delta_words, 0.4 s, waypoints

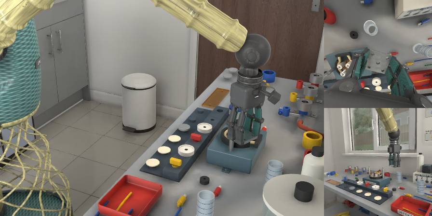R 228 579 1022, 0 100 1, -79 1 -62, 53. Camera 747, 0 45 90, 100 -1 0

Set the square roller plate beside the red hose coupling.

R left 5 down 85 near 47 tipnear 1 cw 13 close 8
